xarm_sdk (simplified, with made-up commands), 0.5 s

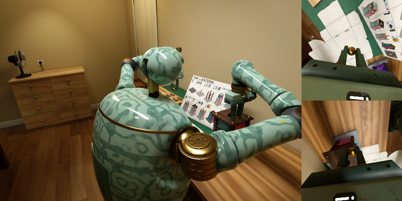R 476 -78 244, 0 0 -100, -99 17 0, 23. L 501 406 244, -1 0 -100, 66 -75 0, 24. Base. Camera -220 -542 660, 45 80 -39, 86 -51 -6
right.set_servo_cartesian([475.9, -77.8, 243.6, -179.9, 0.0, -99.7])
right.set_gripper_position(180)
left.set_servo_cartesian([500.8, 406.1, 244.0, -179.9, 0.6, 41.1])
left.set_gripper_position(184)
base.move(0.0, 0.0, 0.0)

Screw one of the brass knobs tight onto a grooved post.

right.set_servo_cartesian([475.3, -66.9, 223.4, -180.0, -0.1, -99.7])
right.set_gripper_position(0)
left.set_servo_cartesian([500.8, 405.9, 244.2, -179.9, 0.6, 41.1])
left.set_gripper_position(1)
base.move(0.2, -0.2, 0.0)
